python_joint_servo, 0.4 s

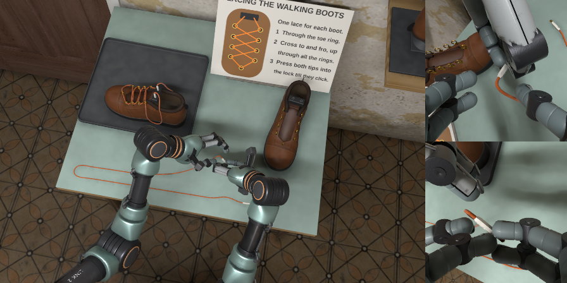R joints 40 -13 89 25 -102 87, 636 -16 922, 32 60 -73, 44 -78 -45, 0, tips 0 -8 129, 12 5 130, -12 3 129. L joints 43 -13 90 26 -101 -12, 648 14 950, 38 -61 -69, -72 28 -64, 36, tips 0 27 146, 12 -26 147, -12 -26 147. Torso joints 584. Base. Camera 244 -122 2144, 34 13 -93, 37 -93 1
right.servo_j([0.707, -0.231, 1.557, 0.434, -1.786, 1.517])
right.gripper.move(0.000)
right.move_thumb(0.000, -0.008, 0.129)
right.move_index(0.012, 0.005, 0.130)
right.move_middle(-0.012, 0.003, 0.129)
left.servo_j([0.744, -0.229, 1.566, 0.445, -1.758, -0.211])
left.gripper.move(0.036)
left.move_thumb(0.000, 0.027, 0.146)
left.move_index(0.012, -0.026, 0.147)
left.move_middle(-0.012, -0.026, 0.147)
torso.move(0.584)
base.move(0.000, 0.000, 0.000)

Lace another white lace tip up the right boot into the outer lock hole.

right.servo_j([0.707, -0.230, 1.556, 0.434, -1.787, 1.517])
right.move_thumb(0.000, -0.006, 0.127)
right.move_index(0.012, 0.003, 0.129)
left.servo_j([0.737, -0.237, 1.561, 0.435, -1.747, -0.218])
base.move(0.000, 0.000, 0.001)
